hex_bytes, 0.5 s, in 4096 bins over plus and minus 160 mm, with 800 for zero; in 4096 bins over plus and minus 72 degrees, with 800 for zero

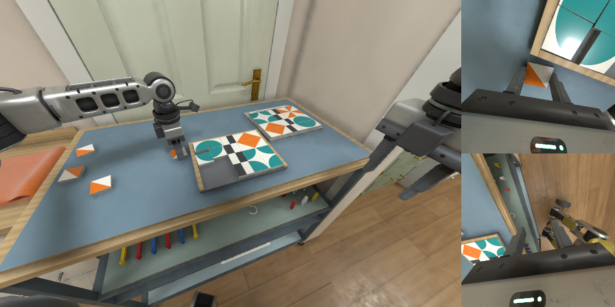R 278 213 172, 0 100 0, 33 0 -94, 52. L -175 341 389, 0 100 0, 46 0 -89, 47. Base. Head 10 42. Camera 367, 0 67 74, 100 0 0

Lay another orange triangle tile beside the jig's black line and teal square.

80080080080080080086182083C6A87FF7FF807A91800800800800800
